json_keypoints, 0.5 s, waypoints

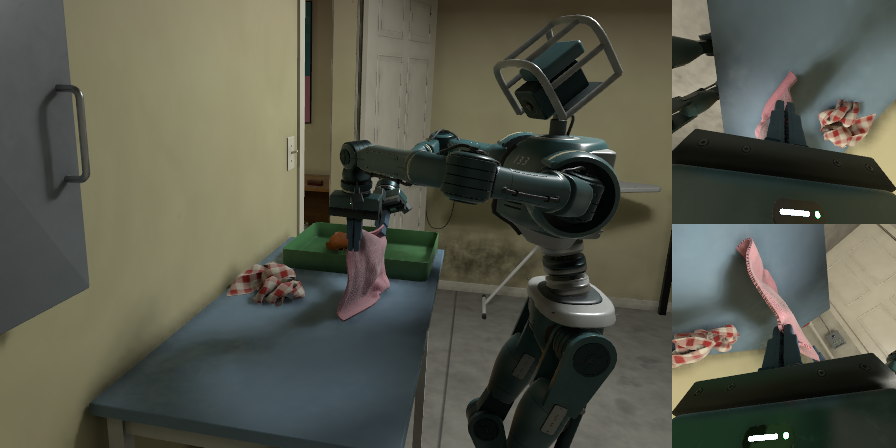R 439 -76 164, 12 75 -65, -85 42 33, 3. L 500 161 193, 1 -11 -99, 99 -16 3, 2. Base. Camera 459 1408 561, 6 -97 -25, -100 -7 2
{"right": {"points": [424.7, -166.1, 242.4, 448.2, -80.7, 160.6, 429.1, -71.3, 168.0]}, "left": {"points": [498.5, 174.1, 312.7, 511.3, 159.6, 193.7, 489.1, 163.2, 193.0]}, "base": [0.0, 0.0, 0.000]}

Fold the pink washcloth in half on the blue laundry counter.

{"right": {"points": [481.5, -161.9, 182.1, 501.2, -91.3, 86.4, 487.9, -76.6, 97.2]}, "left": {"points": [559.2, 164.3, 227.1, 574.5, 149.7, 108.6, 554.8, 152.9, 107.3]}}
